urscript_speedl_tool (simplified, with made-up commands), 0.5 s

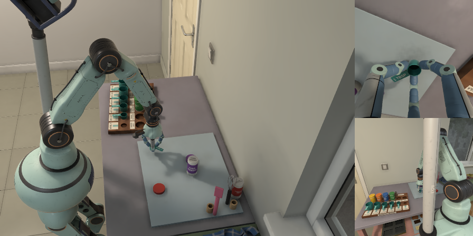R -69 1286 1208, 0 100 0, -4 0 100, 25, tips 0 -21 146, 18 10 145, -17 10 145. Base. Camera 1344, 3 67 74, 100 -4 0

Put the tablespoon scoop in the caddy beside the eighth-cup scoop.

speedl(in_tool([0.034, 0.038, -0.036, 0.00, -0.01, 0.69]), a=5)
rq_move(238)
set_thumb([0.000, 0.000, 0.000])
set_index([0.000, 0.000, 0.000])
set_middle([0.000, 0.000, 0.000])
set_base([0.000, 0.000, 0.000])
